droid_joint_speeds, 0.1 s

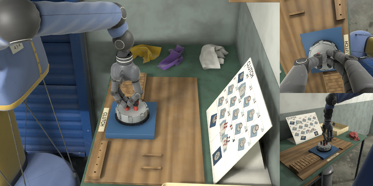R joints 124 32 -118 121 -67 19 -1, 646 -123 928, 1 1 -100, -100 5 -1, 0, tips 0 -10 176, 15 8 177, -15 11 178. Torso joints 553. Base. Camera 1049 -1318 1805, -23 80 -56, 96 26 -3

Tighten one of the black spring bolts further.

[-0.05, 0.04, 0.06, -0.01, -0.06, 0.01, 1.81, 1.00, 0.000, 0.000, 0.000, 0.000, 0.000, 0.000, 0.000, 0.000, 0.000, -0.002, 0.000, 0.000, 0.00]
